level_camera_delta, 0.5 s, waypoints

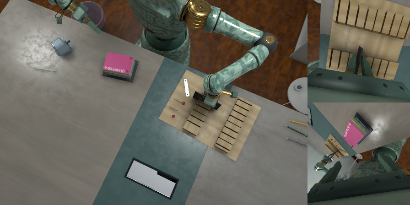R -300 1007 645, 58 77 -26, -45 58 68, 110. L 270 1151 314, 21 97 -12, -50 0 -87, 16. Base. Camera 1991, -2 96 26, 100 2 0

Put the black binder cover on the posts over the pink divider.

L500466499500500500484 B500500500
